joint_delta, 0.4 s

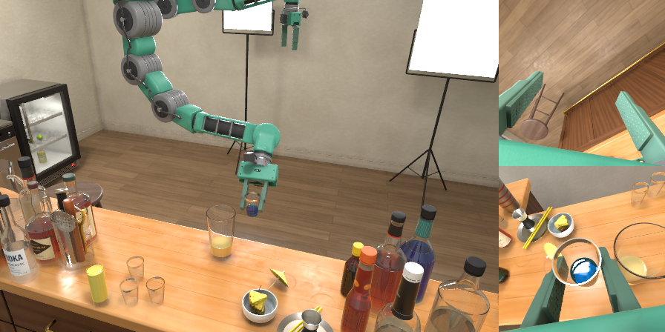R joints 48 -2 35 58 -24 -92 -73, 226 -767 168, -41 -68 -61, -85 52 -1, 41. L joints -22 98 -12 20 130 134 152, 646 -27 501, 0 0 -100, 0 -100 0, 104. Torso joints 645. Base. Camera -64 -1585 727, 29 85 -44, 95 -32 2

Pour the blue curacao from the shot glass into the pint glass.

R526488554520656305625490 L500500500500500499501500 B500500500
